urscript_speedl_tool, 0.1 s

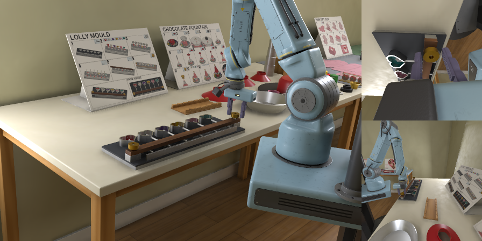R 208 456 1386, -1 100 0, 86 1 -51, 37. Base. Camera 1303, 2 34 94, 100 -7 0

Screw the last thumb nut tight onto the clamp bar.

speedl(in_tool([-0.042, 0.004, 0.004, -0.01, -0.01, -2.09]), a=5)
rq_move(123)
set_base([0.000, 0.000, 0.00])
